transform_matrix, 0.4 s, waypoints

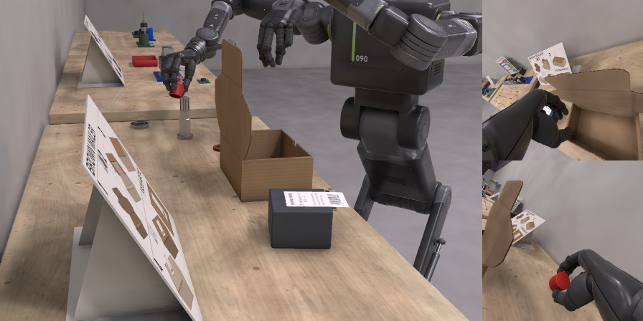R 441 -410 177, 55 18 -82, 83 -2 55, 28, tips 15 24 124, 24 67 125, 6 66 125, -10 43 56, -22 42 51. L 497 -73 292, 0 0 -100, -100 0 0, 22, tips 15 -28 124, 24 -65 125, 6 -65 125, -10 -40 66, -22 -39 60. Base. Camera 1673 645 495, -79 -54 -31, -57 82 1
right matrix: -0.085 0.832 0.548 0.441 0.984 -0.017 0.178 -0.410 0.157 0.555 -0.817 0.177; gripper: 0.028; thumb: 0.015 0.024 0.124; index: 0.024 0.067 0.125; middle: 0.006 0.066 0.125; ring: -0.010 0.043 0.056; little: -0.022 0.042 0.051
left matrix: 0.000 -1.000 -0.004 0.497 -1.000 0.000 0.004 -0.073 -0.004 0.004 -1.000 0.292; gripper: 0.022; thumb: 0.015 -0.028 0.124; index: 0.024 -0.065 0.125; middle: 0.006 -0.065 0.125; ring: -0.010 -0.040 0.066; little: -0.022 -0.039 0.060
base: 0.000 0.000 0.000

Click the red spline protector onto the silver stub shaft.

right matrix: 0.140 0.849 0.509 0.308 0.971 -0.219 0.099 -0.450 0.196 0.480 -0.855 0.194; gripper: 0.013; thumb: 0.016 0.035 0.122; index: 0.023 0.061 0.124; middle: 0.006 0.062 0.123; ring: -0.011 0.043 0.056; little: -0.021 0.041 0.052
left matrix: 0.001 -1.000 -0.003 0.495 -1.000 -0.001 0.004 -0.073 -0.004 0.003 -1.000 0.293; index: 0.024 -0.066 0.125; middle: 0.007 -0.065 0.125
